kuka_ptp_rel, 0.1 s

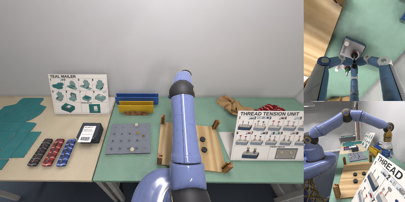R joints 17 60 -20 60 19 63 -11, 600 -273 91, -1 0 -100, 90 -43 -1, 9, tips 0 -12 132, 11 6 132, -11 6 132. Torso joints 580. Base. Camera 18 126 788, 69 -22 -69, -31 -95 0

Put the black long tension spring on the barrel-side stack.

PTP_REL {A1 0.04, A2 0.51, A3 0.11, A4 -0.02, A5 0.07, A6 -0.48, A7 0.00}
GRIP(0.0)
